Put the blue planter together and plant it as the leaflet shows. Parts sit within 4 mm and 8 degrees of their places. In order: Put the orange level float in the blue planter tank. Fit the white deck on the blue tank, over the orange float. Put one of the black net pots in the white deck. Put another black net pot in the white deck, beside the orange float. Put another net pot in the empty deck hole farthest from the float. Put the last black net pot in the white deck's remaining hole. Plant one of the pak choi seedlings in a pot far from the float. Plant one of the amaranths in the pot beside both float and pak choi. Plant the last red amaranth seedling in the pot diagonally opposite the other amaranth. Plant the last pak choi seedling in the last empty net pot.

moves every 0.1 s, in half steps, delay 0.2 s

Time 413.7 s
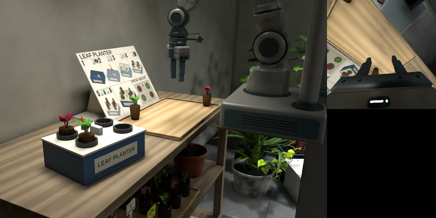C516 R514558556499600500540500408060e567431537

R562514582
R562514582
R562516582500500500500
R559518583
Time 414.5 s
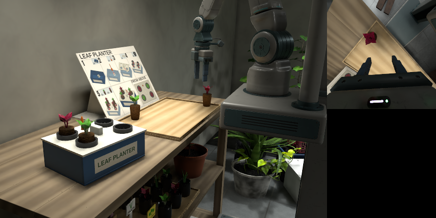C516 R542565592499600500540500408060e572434553

R520518529
R511514514
R504508506
hold
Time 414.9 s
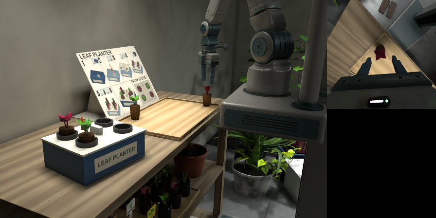C516 R550570603499600500540500408060e573437562

R500500500
hold
hold
hold
R500514500
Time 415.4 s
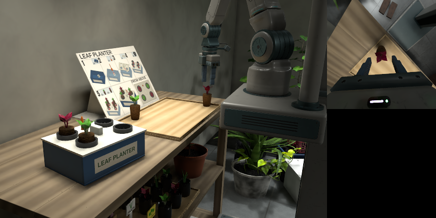C516 R550571604500600500540500408060e572437563

R500530500
R502548501
R502558501498500499497
R502552501
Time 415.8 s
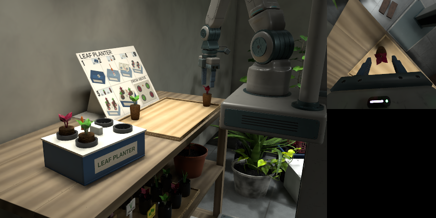C516 R550575604500600500540500408060e571439565

R499538502
R500524500502500501497
R500512500
R500504500500500500497
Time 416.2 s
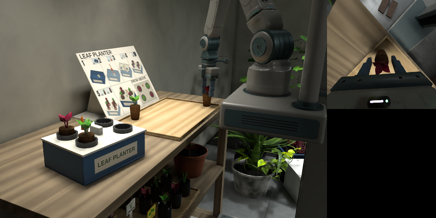C516 R551586604500600499540499408054e567445574

hold
R500500500500500500497
hold
R501500498500500500497
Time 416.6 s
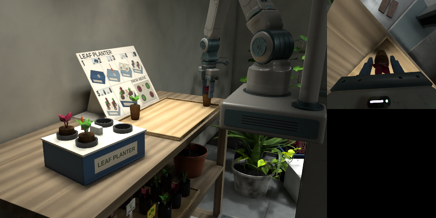C516 R551587604500600500540500408048e566446575

hold
R500500500500500500497
hold
R500500500500500500497
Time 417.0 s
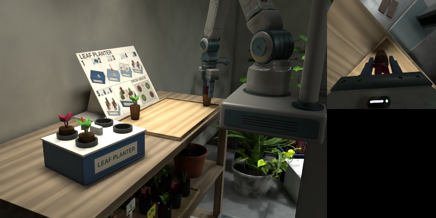C516 R551587604500600500540500408042e566446575

hold
hold
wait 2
R495492491
R488484477
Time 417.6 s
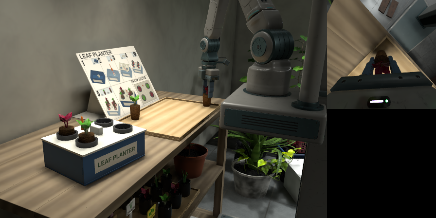C516 R551587604500600500540500408040e566446575

R475478454
R460474432
R453474418
R451476413e473476429
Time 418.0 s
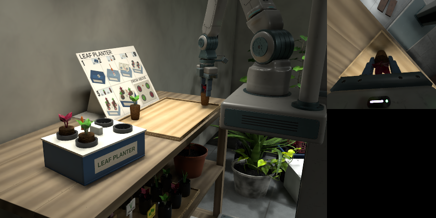C516 R546583597500600500540500408040e565443570

R451476413
R450476412
R451478413
R451478414500500500500
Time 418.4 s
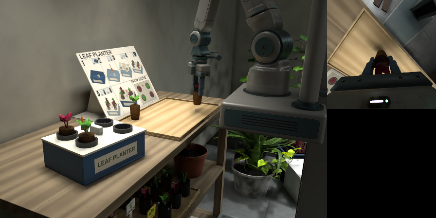C516 R535578577500600500540500408040e559438555

R450478412
R450478412
R450480412
R450480412
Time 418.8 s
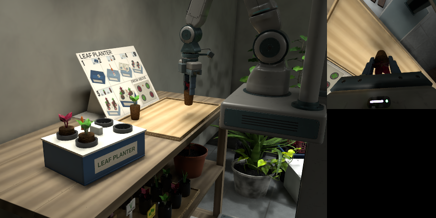C516 R524573558500600500540500408040e558435541

R450480412
R450480412
R450482412
R450482412
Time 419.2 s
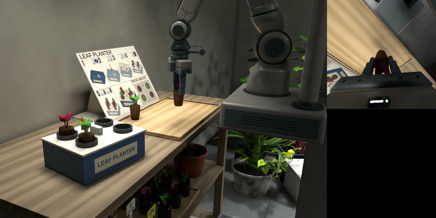C516 R513568538500600500540500408040e557434530

R450482412500500500500
R450482412
R450484410
R450484412
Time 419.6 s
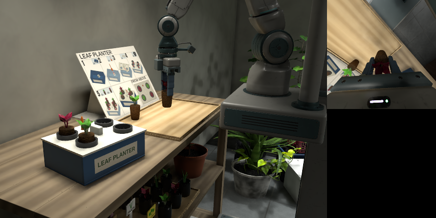C516 R502564519500600500540500408040e555435522

R448484411
R448486411e476518456
R450488410
R450488410
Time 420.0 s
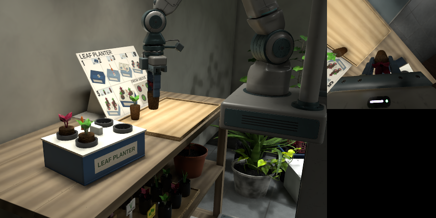C516 R491561499500600500540500408040e550437514

R450490412
R450494412
R455498419
R460502432
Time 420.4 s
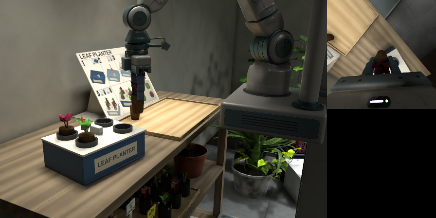C516 R479559479500600500540500408040e543443505

R471508452
R483512468
R492512483
R496508494
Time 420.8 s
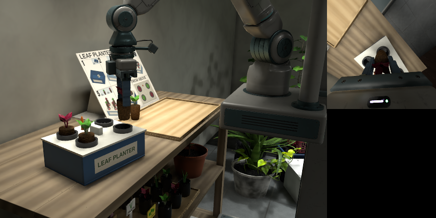C516 R472560466500600500540500408040e537449497

hold
hold
hold
hold
hold
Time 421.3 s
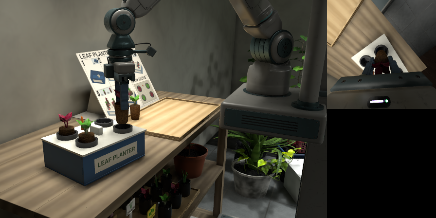C516 R471561465500600500540500408040e535451496

R502514501
R502530501499500502500
R500544500
R500550500
R500544500
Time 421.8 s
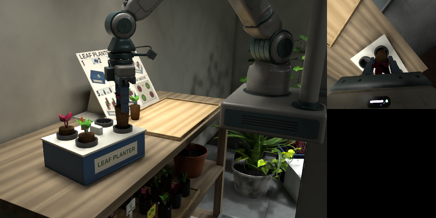C516 R471564465500600499540499408040e534452495

R500532500
R500518500
R500512500
hold
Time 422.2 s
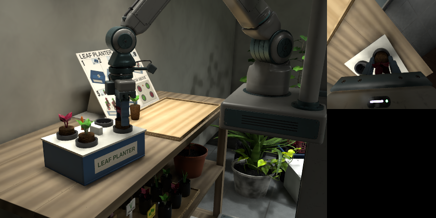C516 R471574464499600499540500408040e531456494

R502500501500500500520
hold
R500500500
hold
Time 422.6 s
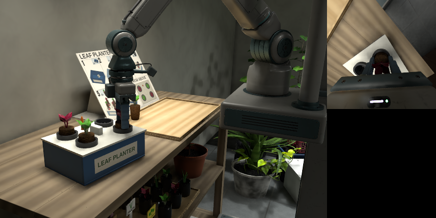C516 R471575464499600499540500408042e530457493

hold
hold
R499486502
R499468502
R502446501
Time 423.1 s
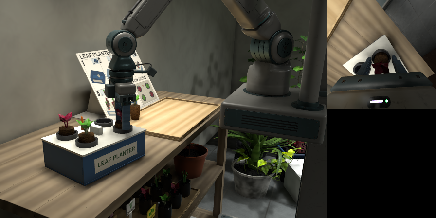C516 R471575464499600499540500408060e530457493

R502430505
R500434524
R499448550500502500500
R501468577500504500500
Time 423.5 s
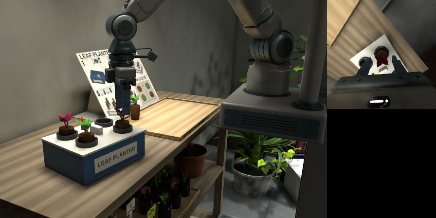C516 R471563465499600499540500408060e535452496

R501484595500504500500
R500496603500504500500
R499502605501504498500
R499506605501506498500e503492537
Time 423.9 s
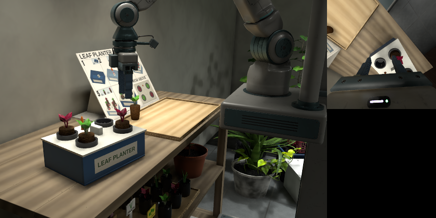C516 R471557483499600499537500407060e539446504

R500508603500506500500e502494534
R502512604500504500500
R501514606500504500500
R499516605500506500500
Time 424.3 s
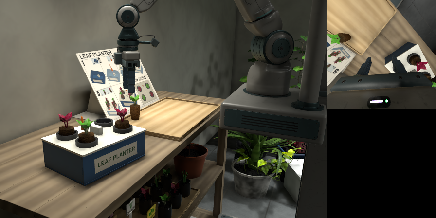C516 R471558506499600499534499406060e540444513

R501518601
R501520601502504501500
R500524598502506501500
R500528588
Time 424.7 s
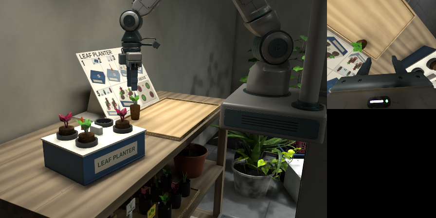C516 R472562529499600499531499405060e538444523

R498528574500502500500
R499526550500502500500
R500522530
R499516513
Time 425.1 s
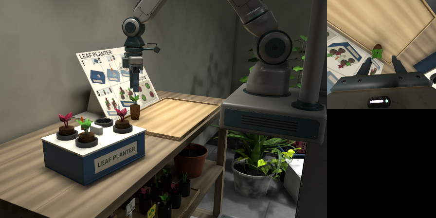C516 R472568547499600499528500404060e534447532

R498510504
hold
R500502500
hold
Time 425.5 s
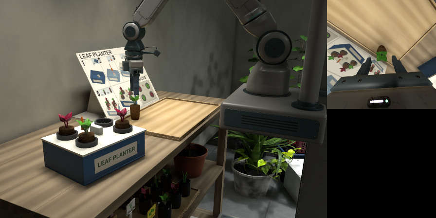C516 R471571550499600500528500404060e532449534

hold
hold
R500512500
R500528500500502500500
R502548501
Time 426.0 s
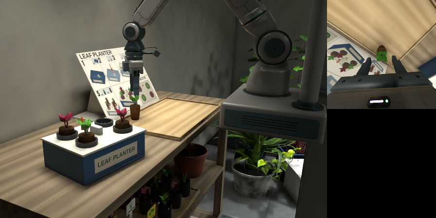C516 R471571550499600500528500404060e532450534

R500560500500500500497
R500554500500500500496
R500538500
R500522500499500502497
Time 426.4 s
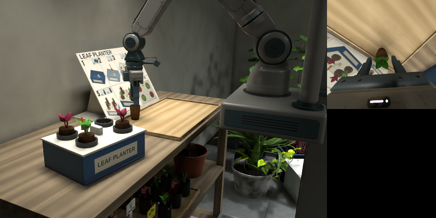C516 R471582550499600500527500404056e527454535

R500512500
R500506500500500500497
hold
R500500500500500500497
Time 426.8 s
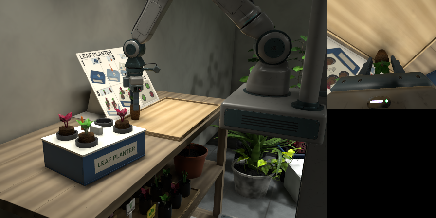C516 R471587550499600499527500404050e524458537

R502498501
R502498501500500500497
hold
R500500500500500500497
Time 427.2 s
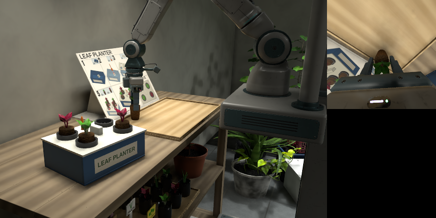C516 R471587550499600499527500404044e523458537

hold
R500500500500500500497
hold
hold
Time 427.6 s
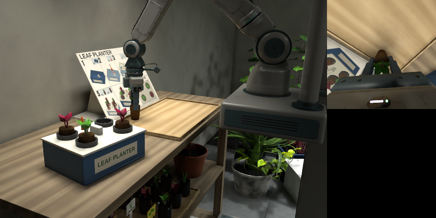C516 R471587550499600499527500404039e524458537

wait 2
R499490493
R496478480
R490466454
R485458432
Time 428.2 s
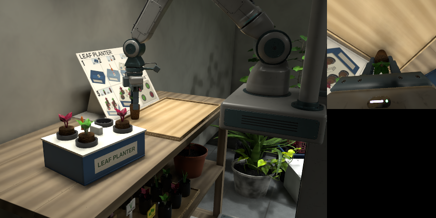C516 R471585549499600499527500404039e524457536

R482456418
R480456412
R481458410
R482458409e514490445
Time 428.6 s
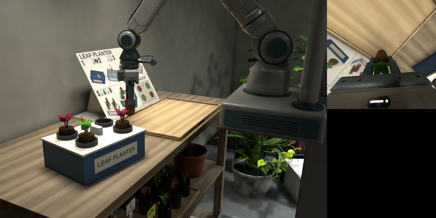C516 R468577533499600499527500404039e527453528

R480460408
R479462405
R480464408501500498500
R480464408
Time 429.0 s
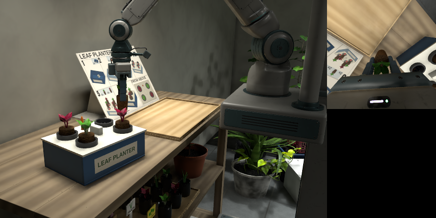C516 R463568513499600499527500404039e530451516

R479468405
R479474405
R481484415
R483492426
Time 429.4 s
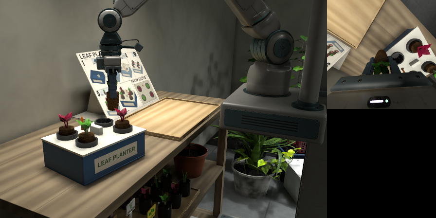C516 R459560492500600500527500404039e531452507

R488504449
R494512469
R498514486
R498508495
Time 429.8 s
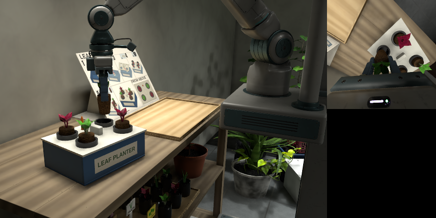C516 R455559478500600500527500404039e529456500

R500504500
hold
R499500502500498500500
R499498502
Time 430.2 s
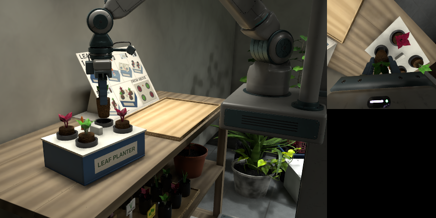C516 R455561477500600500527500404039e528457498

hold
hold
hold
R498514499
R498530499
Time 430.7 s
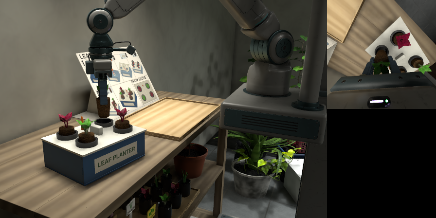C516 R455561477500600500528500404039e528457499

R499544497
R501550498
R500542500
R500532500
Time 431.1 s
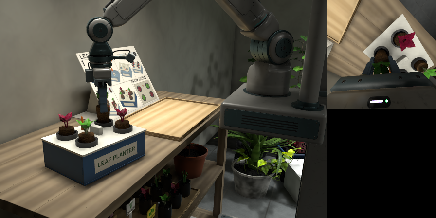C516 R455568476500600500528500404039e525460498

R500520500
R500512500
R500504500
R500500500500500500521
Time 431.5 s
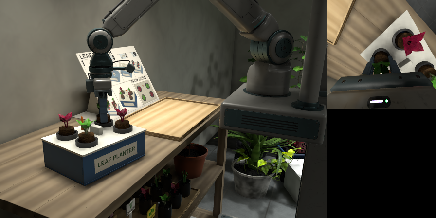C516 R454575476500600500528500404039e522464497

hold
hold
hold
R502500501
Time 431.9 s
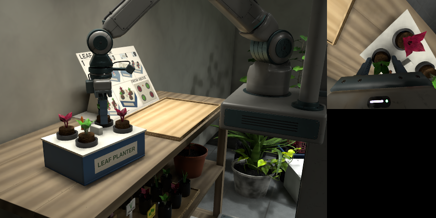C516 R455575476500600500528500404060e522464497

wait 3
R500486500
R500470500
R500444500
R503424503
R515418520
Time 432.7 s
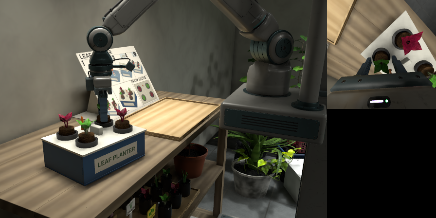C516 R455572476500600500528500404060e523462497

R531424538500500500540
R545436555500500500540
R554448566500500500535
R559458570
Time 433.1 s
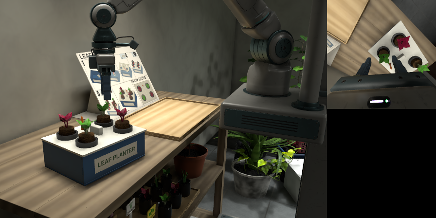C516 R458556480500600500528500404075e532453502

R561464573
R562470576
R563478574
R556490567
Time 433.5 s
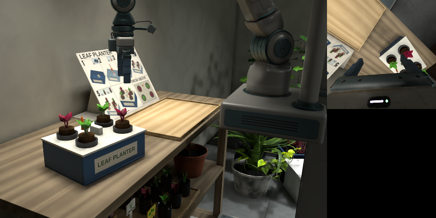C516 R471546495499600500528500404110e545441510

R547502556
R533512539500502500500
R517518521
R507516510e496502494
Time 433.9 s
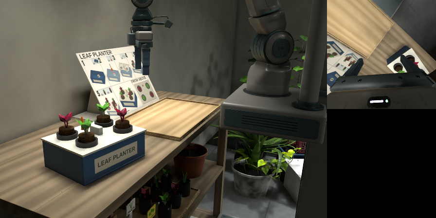C516 R483543510499600500528500404110e556435517

R501512503
hold
R500500500
hold
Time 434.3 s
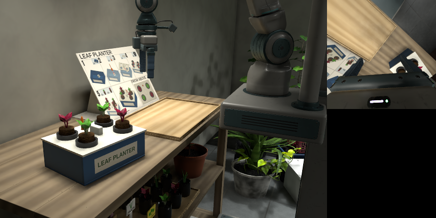C516 R485547513499600500527500404110e556434517

hold
R500500500
hold
hold
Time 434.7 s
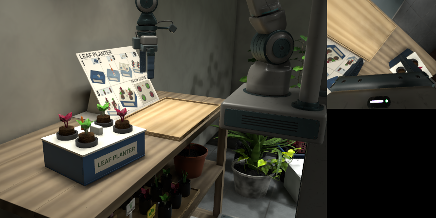C516 R485547513499600500527500404110e556434517

hold
hold
hold
hold
